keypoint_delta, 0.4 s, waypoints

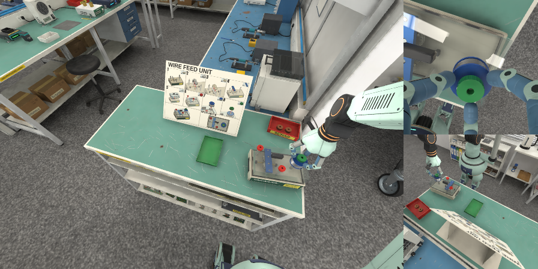R 380 553 284, 0 100 0, 92 0 -39, 42, tips 0 -29 146, 26 15 147, -25 14 147. Base. Camera 1525, 0 82 58, 100 0 0

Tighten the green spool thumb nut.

R496458496491500492511500508t500494501i505503500m494503500
